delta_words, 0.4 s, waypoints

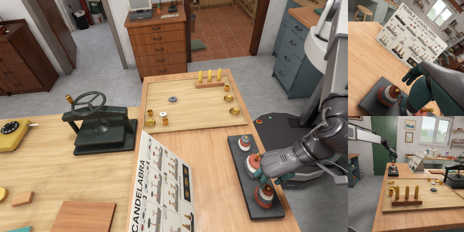R 240 589 255, 0 100 -1, -100 0 -2, 33, tips 14 23 121, 24 71 123, 6 71 123, -8 28 64, -17 31 56. Base. Camera 1532, -7 72 69, 100 9 0

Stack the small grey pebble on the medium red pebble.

R left 48 up 11 away 68 cw 10 open 25t501488500i500513500m500513500r499503512l500501513 B500500500
